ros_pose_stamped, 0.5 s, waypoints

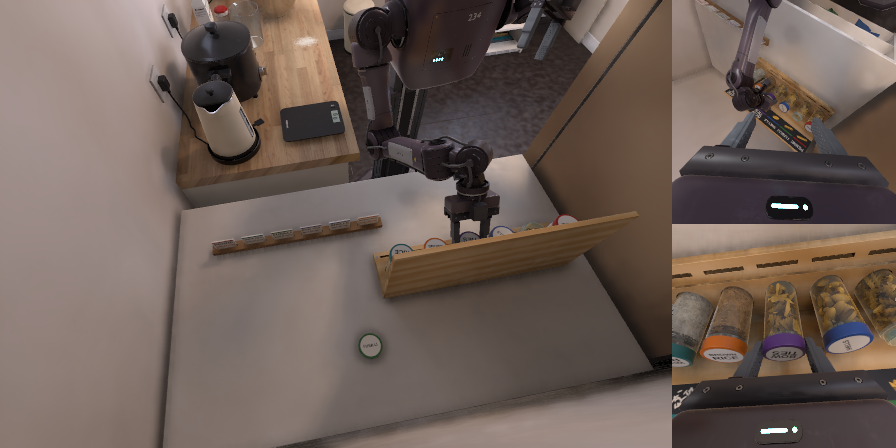R 628 -150 144, 56 -7 -82, 12 99 1, 58. L 332 68 413, 47 -45 -76, -9 83 -54, 80. Base. Camera 884 -531 862, -49 10 -87, 28 96 -4
right_pose: {position: {x: 0.6280, y: -0.1503, z: 0.1444}, orientation: {x: 0.060, y: 0.953, z: -0.016, w: 0.297}}
right_gripper: {position: 0.0581}
left_pose: {position: {x: 0.3321, y: 0.0675, z: 0.4128}, orientation: {x: -0.110, y: 0.933, z: -0.266, w: 0.218}}
left_gripper: {position: 0.0800}
base: {forward: 0.0000, left: 0.0000, turn_left: 0.000}

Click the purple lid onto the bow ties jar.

right_pose: {position: {x: 0.6280, y: -0.1503, z: 0.1451}, orientation: {x: 0.061, y: 0.953, z: -0.021, w: 0.297}}
right_gripper: {position: 0.0761}
left_pose: {position: {x: 0.3328, y: 0.0682, z: 0.4124}, orientation: {x: -0.110, y: 0.933, z: -0.265, w: 0.218}}
base: {forward: 0.0002, left: 0.0009, turn_left: 0.000}
